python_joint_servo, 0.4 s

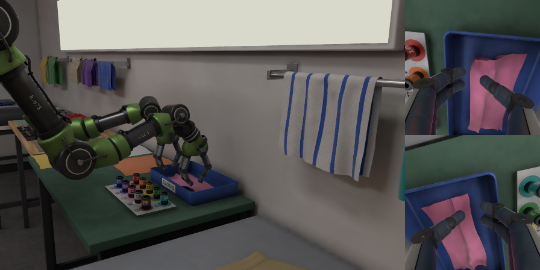R joints -7 21 89 -9 -71 -167, 657 -170 70, 0 0 -100, -99 12 0, 23, tips 0 -20 145, 12 19 147, -12 19 146. L joints -21 26 81 -15 -70 -158, 656 23 71, 0 0 -100, 100 0 0, 22, tips 0 20 145, 12 -19 146, -12 -19 146. Torso joints 647. Base. Camera 28 -1207 487, 52 83 -21, 85 -53 0
right.servo_j([-0.117, 0.373, 1.548, -0.159, -1.236, -2.908])
right.gripper.move(0.023)
right.move_thumb(0.000, -0.020, 0.145)
right.move_index(0.012, 0.019, 0.147)
right.move_middle(-0.012, 0.019, 0.146)
left.servo_j([-0.374, 0.460, 1.414, -0.254, -1.215, -2.757])
left.gripper.move(0.022)
left.move_thumb(0.000, 0.020, 0.145)
left.move_index(0.012, -0.019, 0.146)
left.move_middle(-0.012, -0.019, 0.146)
torso.move(0.647)
base.move(0.000, 0.000, 0.000)

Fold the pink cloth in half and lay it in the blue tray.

right.servo_j([-0.117, 0.377, 1.570, -0.157, -1.262, -2.913])
right.move_middle(-0.012, 0.020, 0.147)
left.servo_j([-0.374, 0.463, 1.437, -0.252, -1.242, -2.763])
left.move_index(0.012, -0.018, 0.146)
